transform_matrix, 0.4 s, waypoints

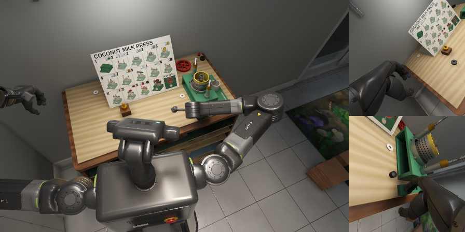R 380 -314 44, -14 -27 -95, 89 -45 0, 50, tips 15 14 125, 24 78 126, 6 80 125, -10 40 66, -21 39 60. L 368 370 319, 0 0 -100, -98 18 0, 28, tips 15 -25 125, 24 -68 126, 6 -68 125, -10 -40 66, -22 -39 59. Base. Camera -194 -41 977, 54 -11 -83, -19 -98 1
right matrix: 0.426 0.894 -0.136 0.380 0.853 -0.447 -0.271 -0.314 -0.303 -0.001 -0.953 0.044; gripper: 0.050; thumb: 0.015 0.014 0.125; index: 0.024 0.078 0.126; middle: 0.006 0.080 0.125; ring: -0.010 0.040 0.066; little: -0.021 0.039 0.060
left matrix: -0.177 -0.984 -0.001 0.368 -0.984 0.177 -0.005 0.370 0.005 0.000 -1.000 0.319; gripper: 0.028; thumb: 0.015 -0.025 0.125; index: 0.024 -0.068 0.126; middle: 0.006 -0.068 0.125; ring: -0.010 -0.040 0.066; little: -0.022 -0.039 0.059
base: 0.000 0.000 0.000

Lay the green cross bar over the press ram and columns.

right matrix: 0.425 0.894 -0.138 0.378 0.853 -0.447 -0.270 -0.308 -0.304 -0.003 -0.953 0.043; gripper: 0.051; thumb: 0.015 0.015 0.125; index: 0.024 0.080 0.125
left ring: -0.010 -0.040 0.065; little: -0.021 -0.040 0.058
